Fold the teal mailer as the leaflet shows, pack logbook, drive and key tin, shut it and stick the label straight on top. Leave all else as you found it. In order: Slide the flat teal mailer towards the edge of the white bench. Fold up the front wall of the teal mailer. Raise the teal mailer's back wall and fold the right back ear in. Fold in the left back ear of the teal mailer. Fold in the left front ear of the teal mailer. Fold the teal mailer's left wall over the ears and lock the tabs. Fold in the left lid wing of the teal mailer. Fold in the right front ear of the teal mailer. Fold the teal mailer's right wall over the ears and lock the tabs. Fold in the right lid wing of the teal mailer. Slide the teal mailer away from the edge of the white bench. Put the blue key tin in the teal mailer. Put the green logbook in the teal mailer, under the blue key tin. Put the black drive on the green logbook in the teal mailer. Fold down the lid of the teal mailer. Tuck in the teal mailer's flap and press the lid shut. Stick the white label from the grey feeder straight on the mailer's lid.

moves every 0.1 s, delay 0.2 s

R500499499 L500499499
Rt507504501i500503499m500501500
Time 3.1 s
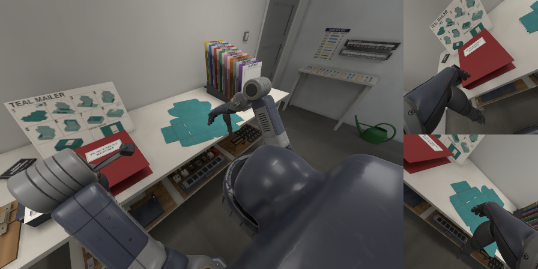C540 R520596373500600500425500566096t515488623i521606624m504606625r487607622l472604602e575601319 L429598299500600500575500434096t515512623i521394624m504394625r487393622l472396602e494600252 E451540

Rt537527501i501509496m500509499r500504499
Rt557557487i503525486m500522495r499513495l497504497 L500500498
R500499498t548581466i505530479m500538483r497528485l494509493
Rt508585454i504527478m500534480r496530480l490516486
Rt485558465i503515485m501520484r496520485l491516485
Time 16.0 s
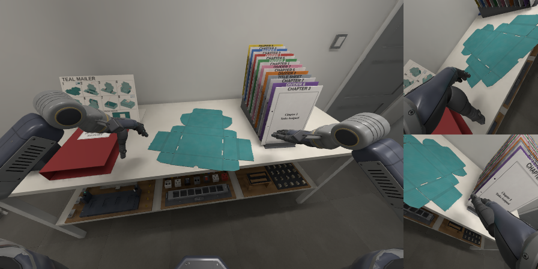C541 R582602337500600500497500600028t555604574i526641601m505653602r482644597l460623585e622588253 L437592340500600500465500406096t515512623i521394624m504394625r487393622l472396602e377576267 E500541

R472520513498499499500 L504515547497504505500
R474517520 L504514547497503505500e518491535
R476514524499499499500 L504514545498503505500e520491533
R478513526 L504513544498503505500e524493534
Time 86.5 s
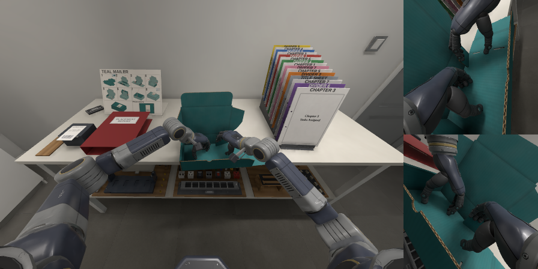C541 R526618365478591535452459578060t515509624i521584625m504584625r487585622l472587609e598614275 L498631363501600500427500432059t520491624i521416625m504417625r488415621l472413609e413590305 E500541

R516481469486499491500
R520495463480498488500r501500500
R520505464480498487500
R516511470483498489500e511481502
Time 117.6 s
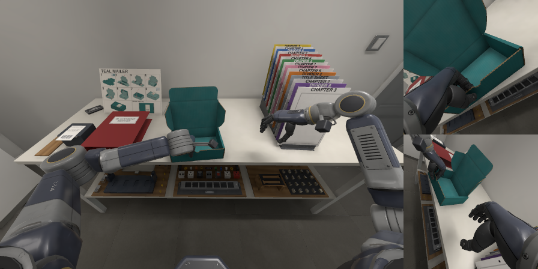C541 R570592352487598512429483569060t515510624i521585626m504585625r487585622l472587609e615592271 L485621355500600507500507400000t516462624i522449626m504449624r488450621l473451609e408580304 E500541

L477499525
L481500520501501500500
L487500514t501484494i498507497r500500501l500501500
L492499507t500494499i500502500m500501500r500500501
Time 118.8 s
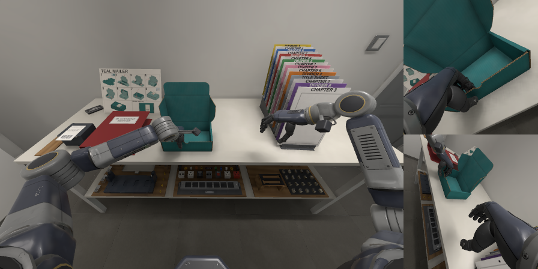C541 R570592352487598512429483569060t515510624i521585626m504585625r487585622l472587609e615592271 L474621368500600507499507400024t516475624i522436627m504436625r488439621l471433610e403580301 E500541

hold
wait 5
L500498499t500504500i500496500m500496500r500495500l500496500
L500493499t500512500i500488500m500488500r500487501l501490500
L500486499t500512500i500488500m500488500l500488500e501490503
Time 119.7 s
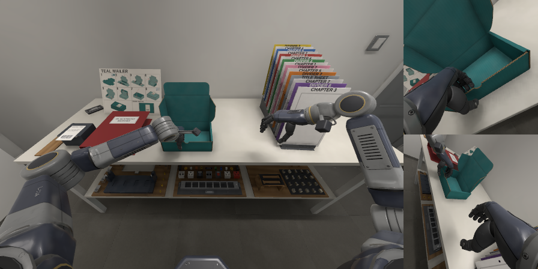C541 R570592352487598512429483569060t515510624i521585626m504585625r487585622l472587609e615592271 L474621368500600507499507400030t515476624i521431626m504431625r488430621l473428609e403580301 E500541

L499472499r500492500e501483504
L499462499e503481505
L500473499e503486504
hold
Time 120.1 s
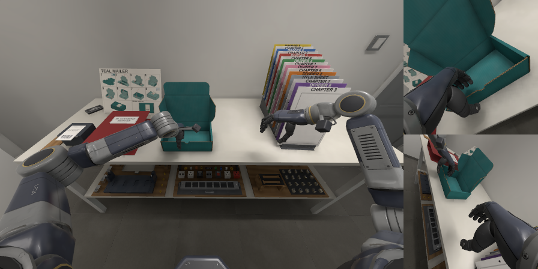C541 R570592352487598512429483569060t515510624i521585626m504585625r487585622l472587609e615592271 L474612368500600507499507400055t515488624i521418626m504418625r488418622l473416609e403574302 E500541

L499499499
hold
R498499497 L498499495
R491496487 L494496477
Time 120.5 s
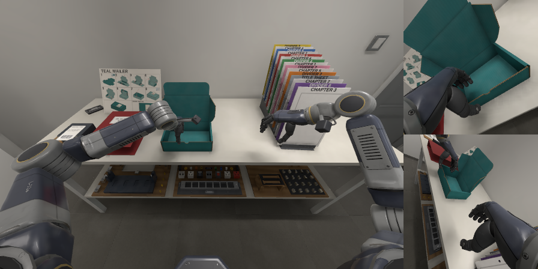C541 R570592352487598512429483569060t515510624i521585626m504585625r487585622l472587609e615592271 L474608368500600507498507400056t515488624i521418626m504418625r488417622l473416609e403572302 E500541

R484493477e503500493 L490492458
R480491473e504500491 L488490449
R480491473 L488490448
R481492474 L488490449e483496483
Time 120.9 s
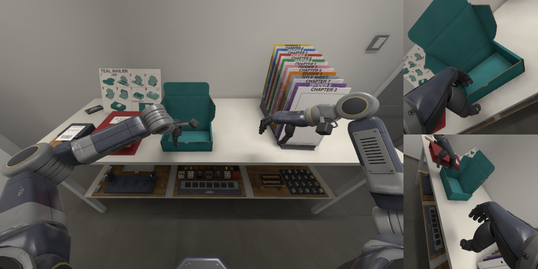C541 R565590345488598512429483569060t515510624i521585626m504585625r487585622l472587609e616593268 L471606356500600508499508400056t515488624i521418626m504418625r488417622l473416609e396572297 E500541

R482493476 L489491452e485493484
R489496485 L493495470
R496498494 L497498489
hold
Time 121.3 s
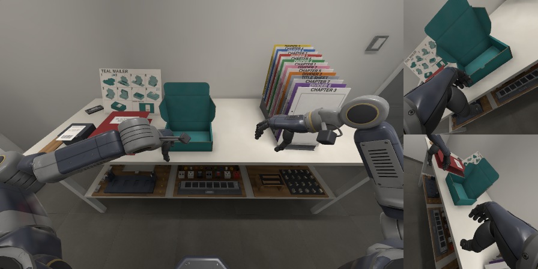C541 R557587335488598512429482569060t515510624i521585626m504585625r487585622l472587609e617593267 L466602336500600508499508400056t515488624i521418626m504418625r488417622l473416609e390571291 E500541

hold
hold
hold
L500499498
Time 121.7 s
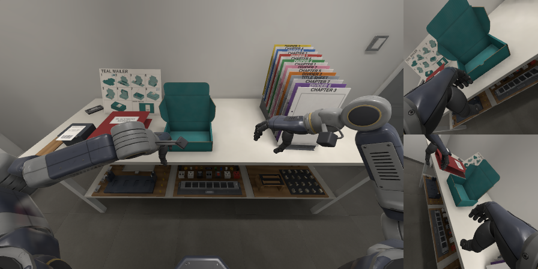C541 R557587335487598512429483569060t515510624i521585626m504585625r487585622l472587609e617593266 L466602335500600507499507400056t515488624i521418626m504418625r488417622l473416609e390571290 E500541

R500499498
L500499499
R500499499
L500499499
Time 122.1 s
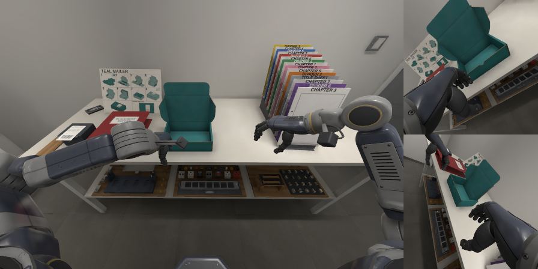C541 R557587335487598512429483569060t515510624i521585626m504585625r487585622l472587609e617593266 L466602335500600507499507400056t515488624i521418626m504418625r488417622l473416609e390571291 E500541

hold
B500499500
B500495500
B501488500
B501482500
B502476500
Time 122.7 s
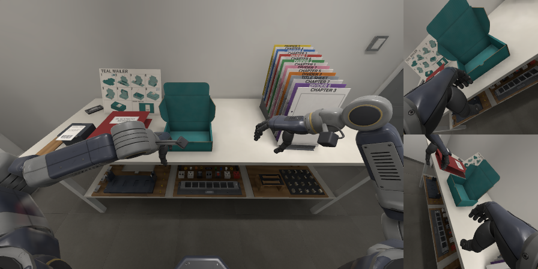C541 R558587335488599512429483569060t515510624i521585626m504585625r487585622l472587609e619593267 L467602335500600507499507400056t515488624i521418626m504418625r488417622l473416609e392571291 E500541

B502470499
B502465499
B502460499
B503455499
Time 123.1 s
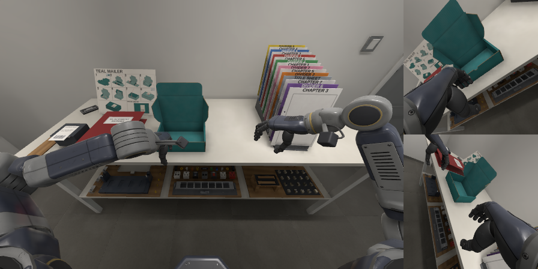C541 R557587335488599512429483569060t515510624i521585626m504585625r487585622l472587609e619593267 L467602335500600507498507400056t515488624i521418626m504418625r488417622l473416609e393571291 E500541

B503450499
B503446499
B504442499
B504439499
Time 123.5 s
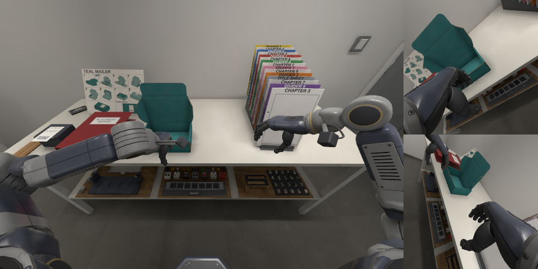C541 R557587335488599512429483569060t515510624i521585626m504585625r487585622l472587609e620593267 L466602335500600507498507400056t515488624i521418626m504418625r488417622l473416609e394571291 E500541

B504436499
B504434499
B504432499
B504430499
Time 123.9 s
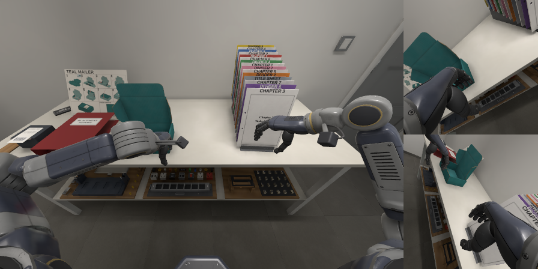C541 R557587335488598512429483569060t515510624i521585626m504585625r487585622l472587609e621593267 L466602335500600507499507400056t515488624i521418626m504418625r488417622l473416609e394571291 E500541

B504429498
B504429498
B504430499
B505430499
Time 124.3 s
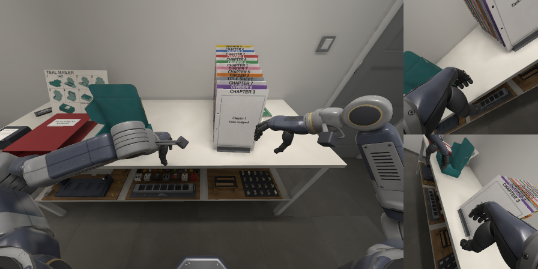C541 R557587335488598512429483569060t515510624i521585626m504585625r487585622l472587609e621593267 L466602335500600507499507400056t515488624i521418626m504418625r488417622l473416609e394571291 E500541

B505431499
B504433499
B504435499
B504438498
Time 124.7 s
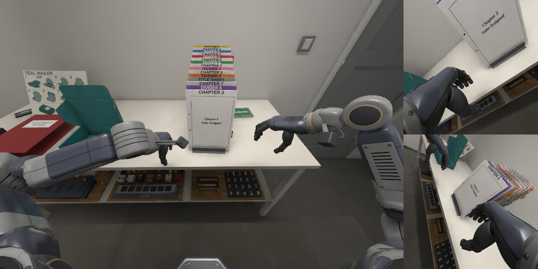C541 R557587335487598512429483569060t515510624i521585626m504585625r487585622l472587609e620593267 L466602335500600507499507400056t515488624i521418626m504418625r488417622l473416609e394571291 E500541

B503441499
B503445499
B503449499
B503454499
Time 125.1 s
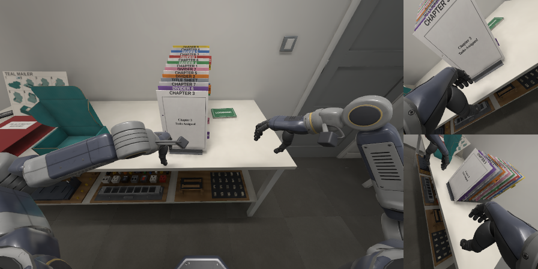C541 R557587335487598512429483569060t515510624i521585626m504585625r487585622l472587609e619593267 L466602335500600507499507400056t515488624i521418626m504418625r488417622l473416609e393571291 E500541

B503458499
B502463499
B502469500
B502474500
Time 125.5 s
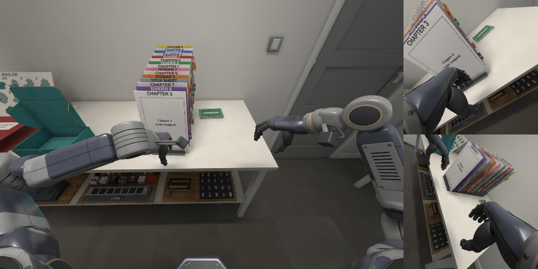C541 R557587335487598512429483569060t515510624i521585626m504585625r487585622l472587609e618593267 L466602335500600507499507400056t515488624i521418626m504418625r488417622l473416609e391571291 E500541

B501480500
B500486499
B500492500
hold
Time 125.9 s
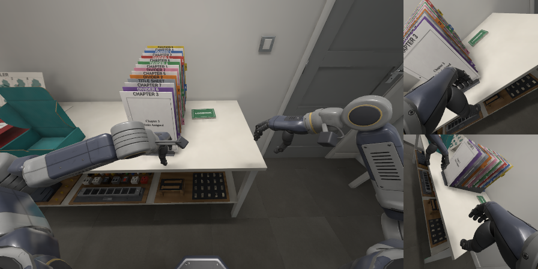C541 R557587335487598512429483569060t515510624i521585626m504585625r487585622l472587609e617593266 L466602335500600507499507400056t515488624i521418626m504418625r488417622l473416609e390571290 E500541

hold
hold
hold
hold
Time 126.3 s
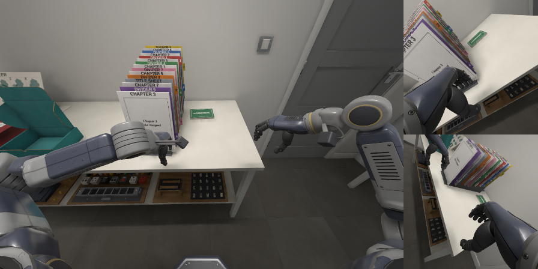C541 R557587335488598512429483569060t515510624i521585626m504585625r487585622l472587609e617593267 L466602335500600507499507400056t515488624i521418626m504418625r488417622l473416609e390571291 E500541

hold
Rt510505501i500507499m500502500
Rt537524497i502523496m500517502r500508500l499502500
Rt552547482i504542486m500542496r498524499l497508498
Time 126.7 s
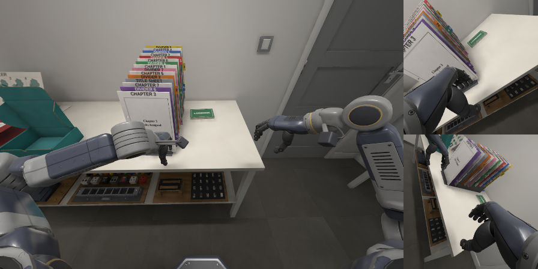C541 R557587335487598512429483569060t516510624i521585626m504585625r487585622l472587609e617593267 L466602335500600507499507400056t515488624i521418626m504418625r488417622l473416609e390571291 E500541

Rt542565464i504543478m500550487r497543489l492522489
Rt506569455i503528481m500541481r496546478l490528481
Rt484549467i502513489r497531480l492525480
Rt488521485i501509492m500510491r499509492l496510491
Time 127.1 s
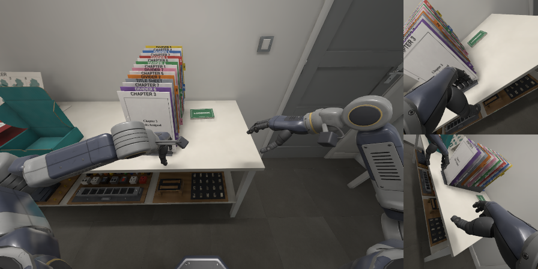C541 R557587335487598512429483569051t575567599i525632608m504634618r485621616l467603603e617593267 L466602335500600507499507400056t515488624i521418626m504418625r488417622l473416609e390571291 E500541

Rt493505498i501503498m500502499r500499501l499503497
Rt494496507i502491508m500462518r501478515l500495504
Rt489488514i502480517m501409506r504433516l504468516
Rt482481516i502479515m501400460r506404480l513429503
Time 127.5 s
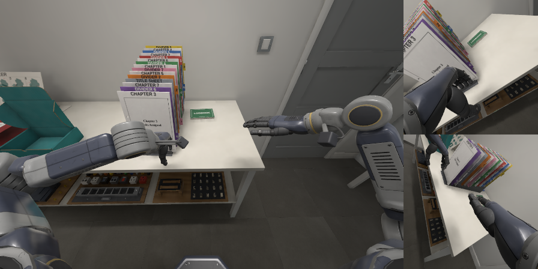C541 R557587335487598512429483569028t559601577i527641600m504646609r483638604l461620589e617593267 L466602335500600507499507400056t515488624i521418626m504418625r488417622l473416609e390571291 E500541

Rt479483510i501480512m501439442r505426446l516426466
Rt485490504i500486507r503471444l507457453
Rt494498498l506491466
Rt499497501m500500493r500501491l503500491
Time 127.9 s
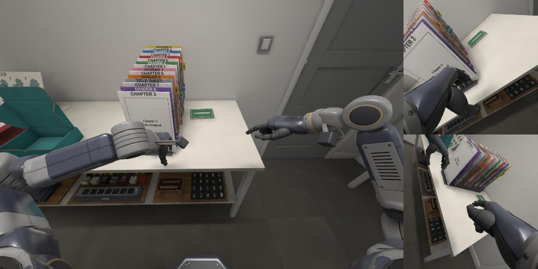C541 R557587335488598512429483569000t536582594i529615619m505539575r490536576l474538577e617593267 L466602335500600507499507400056t515488624i521418626m504418625r488417622l473416609e390571291 E500541

R499500500m500501495r500500497l501500495 L499500499500501500500
R498508507501508500500 L493499496500509500500
R496519516502519501500 L485498492500519500500
R494523521503524501500 L480497490500524500500
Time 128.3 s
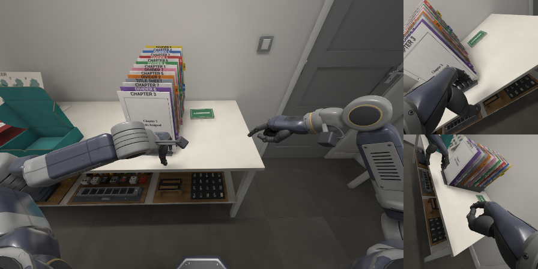C541 R557587335488598512431483570000t533579594i529610621m505540565r490537559l478537556e616594266 L466602335500600507496507400056t515488624i521418626m504418625r488417622l473416609e388572288 E500541

R493523522503525501500 L479496490501525499500
R494524522503525501500 L480496490501526499500e483516457
R495525523503525501500 L480497491501526500500
R495525523503525501500 L480497491501525500500
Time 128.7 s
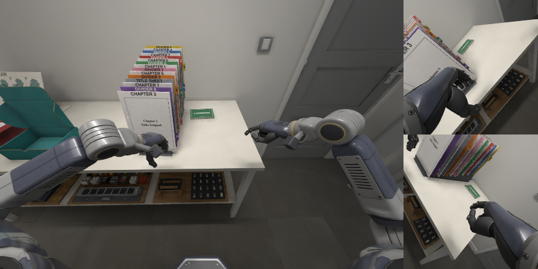C541 R555598345492598519459479589000t533578595i529610621m505540564r490537559l478537554e613600267 L458600331503600507462508408056t515488624i521418626m504418625r488417622l473416609e378579269 E500541

R494524522504524501500e484511515 L481497491500525500500
R496515514503516500500 L487497494500517500500
R499505505 L495499497500507500500
hold
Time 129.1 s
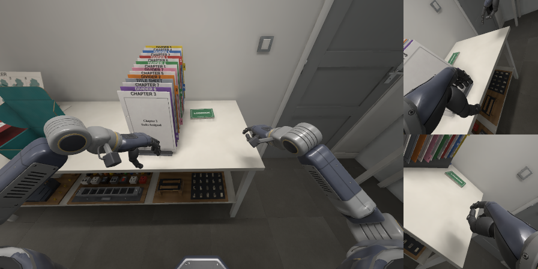C541 R553608355498597525493475596000t533578595i529610621m505540564r490537559l478537554e608605272 L450599327506600506431509428056t515488624i521418626m504418625r488417622l473416609e377585259 E500541

R501500499500500500500
hold
hold
hold
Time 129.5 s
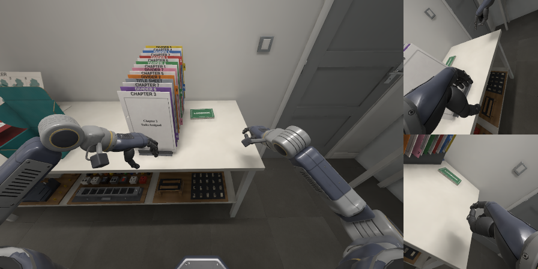C541 R553609356499597526495474597000t533578595i529610621m505540564r490537559l478537554e607605273 L449599327507600506429509430056t515488624i521418626m504418625r488417622l473416609e377585259 E500541

L501500500
hold
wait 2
Re495506500
Re484519501
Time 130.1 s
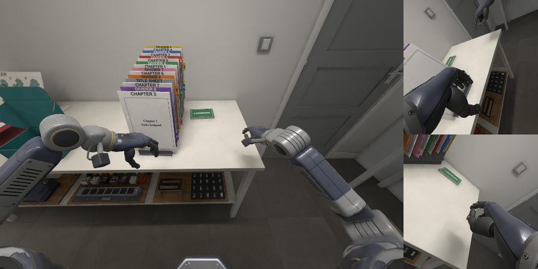C541 R553609356499597526495474597000t533578595i529610621m505540564r490537559l478537554e607605273 L450599327506600506429509430056t515488624i521418626m504418625r488417622l473416609e377585259 E500541

Re474528503
Re470529503
Re469526503
Re469523503
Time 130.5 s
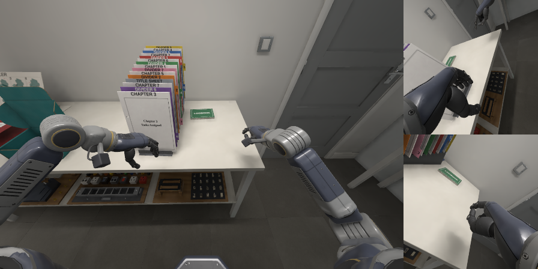C541 R553609356499597526495474597000t533578595i529610621m505540564r490537559l478537554e598615273 L450599327506600506429509430056t515488624i521418626m504418625r488417622l473416609e377585259 E500541

Re469520503
Re469517503
Re470515503
Re471512503
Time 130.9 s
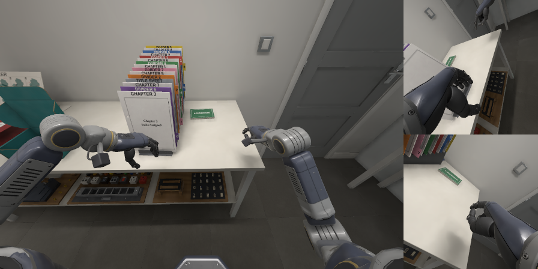C541 R553609356499597526495474597000t533578595i529610621m505540564r490537559l478537554e584624274 L450599327506600506429509430056t515488624i521418626m504418625r488417622l473416609e377585259 E500541

Re472510502
hold
Re492502501
hold
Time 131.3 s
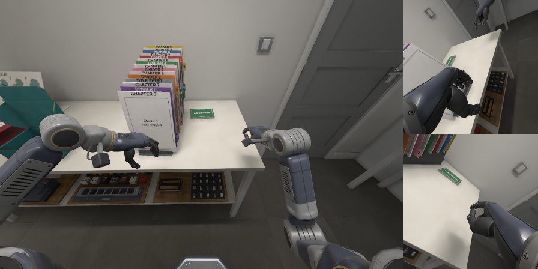C541 R553609356499597526495474597000t533578595i529610621m505540564r490537559l478537554e574628275 L450599327506600506429509430056t515488624i521418626m504418625r488417622l473416609e377585259 E500541

hold
hold
B500497502
B501490507
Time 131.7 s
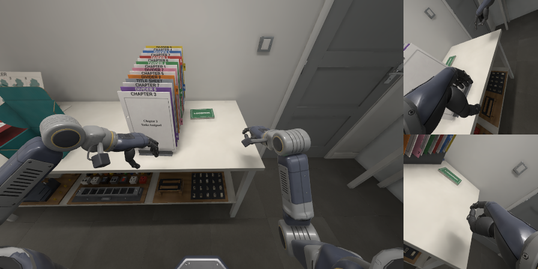C541 R553609356499597526495474597000t533578595i529610621m505540564r490537559l478537554e573628275 L450600327506600506429509430056t515488624i521418626m504418625r488417622l473416609e377585259 E500541

B502482512
L503499499 B503474517
B503467522
B504460527
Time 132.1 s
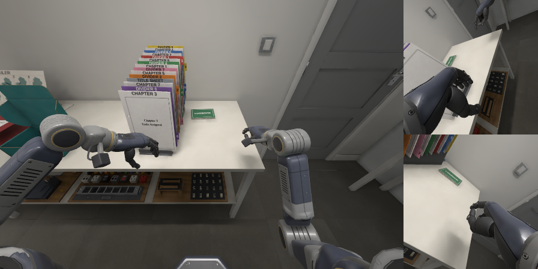C541 R554609356499597526495474597000t533578595i529610621m505540564r490537559l478537554e575628276 L450600327507600506429509430056t515488624i521418626m504418625r488417622l473416609e379585259 E500541

B505455531
B506449534
B506444538
B507440541
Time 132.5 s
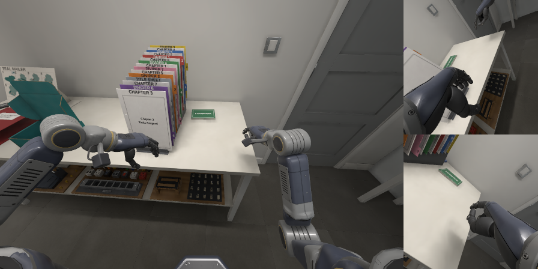C541 R554609356499597526495474597000t533578595i529610621m505540564r490537559l478537554e575628277 L450600327507600506429509430056t515488624i521418626m504418625r488417622l473416609e380585258 E500541

B508436543
B508433545
B508431547
B509431547
